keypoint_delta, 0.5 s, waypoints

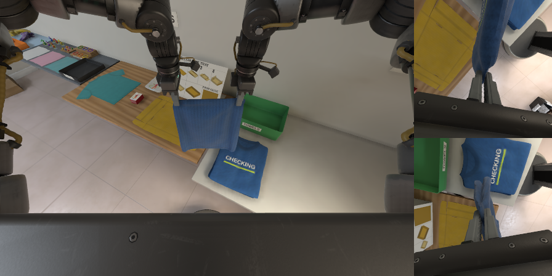R 125 370 423, 0 100 0, 0 0 -100, 7. L -119 370 422, 0 100 -1, 0 -1 -100, 6. Base. Head 0 56. Camera 786, 0 83 56, 100 0 0

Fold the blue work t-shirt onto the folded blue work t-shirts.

R500499499500501496500501505 L499499499500500506501500494 B500500372
